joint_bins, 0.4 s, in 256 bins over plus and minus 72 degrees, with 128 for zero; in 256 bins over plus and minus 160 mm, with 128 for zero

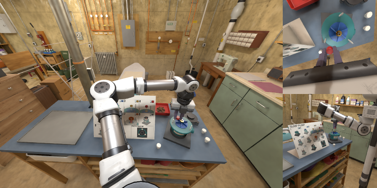R joints -29 109 84 111 70 89 -73, 630 -218 200, -1 0 -100, -18 -98 0, 21. Torso joints 671. Base. Camera 258 0 629, 82 -1 -57, -1 -100 0

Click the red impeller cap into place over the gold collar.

141 127 133 114 130 128 129 0 128 128 128 128
